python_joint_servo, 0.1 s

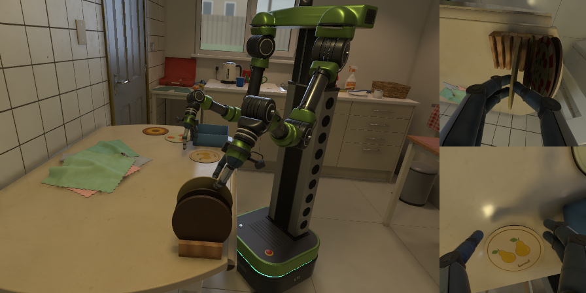R joints 8 -1 116 29 -87 136, 485 -227 837, -1 -1 -100, -75 -66 1, 100, tips 0 -59 146, 12 58 146, -12 59 146. L joints 21 33 88 -1 -80 -138, 701 398 965, 28 -33 -90, 60 79 -11, 0, tips 0 7 145, 12 -8 147, -12 -8 146. Torso joints 587. Base. Camera 1073 967 1342, -51 -78 -36, -85 52 6
right.servo_j([0.146, -0.026, 2.029, 0.506, -1.519, 2.377])
right.gripper.move(0.100)
right.move_thumb(0.000, -0.059, 0.146)
right.move_index(0.012, 0.058, 0.146)
right.move_middle(-0.012, 0.059, 0.146)
left.servo_j([0.363, 0.574, 1.530, -0.025, -1.394, -2.404])
left.gripper.move(0.000)
left.move_thumb(0.000, 0.007, 0.145)
left.move_index(0.012, -0.008, 0.147)
left.move_middle(-0.012, -0.008, 0.146)
torso.move(0.587)
base.move(0.000, 0.000, 0.000)

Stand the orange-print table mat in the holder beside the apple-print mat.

right.move_index(0.012, 0.059, 0.146)
right.move_middle(-0.012, 0.058, 0.147)
left.servo_j([0.363, 0.565, 1.538, -0.024, -1.382, -2.404])
left.move_thumb(0.000, -0.019, 0.130)
left.move_index(0.012, 0.020, 0.131)
left.move_middle(-0.012, 0.019, 0.130)
